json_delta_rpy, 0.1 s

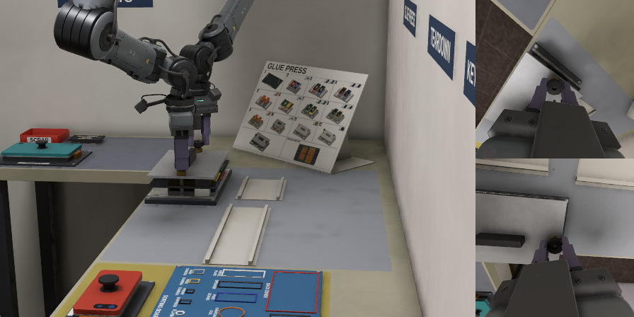R 41 -50 93, 0 0 -100, 26 -97 0, 30. L 42 168 94, 0 0 -100, 87 48 -1, 31. Base. Camera 380 -1779 556, -12 96 -25, 99 12 -1

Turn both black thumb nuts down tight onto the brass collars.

{"right": {"rotation": {"roll": 0.0, "pitch": 0.0, "yaw": -11.5}, "grip": 0.00}, "left": {"position": {"x": 0.0, "y": 0.1, "z": -0.3}, "rotation": {"roll": 0.0, "pitch": 0.0, "yaw": -11.9}, "grip": 0.00}}
